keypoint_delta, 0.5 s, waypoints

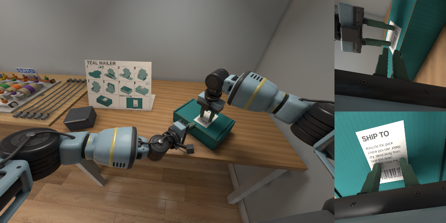R 196 431 435, 1 100 0, 70 0 -72, 38. L 114 415 363, 72 21 67, -15 98 -15, 10. Base. Head -8 42. Camera 1330, 0 67 74, 100 0 0

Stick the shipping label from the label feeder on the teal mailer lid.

R494495495502501500502501500 L501500500498501501499501501 B500500500 E499500
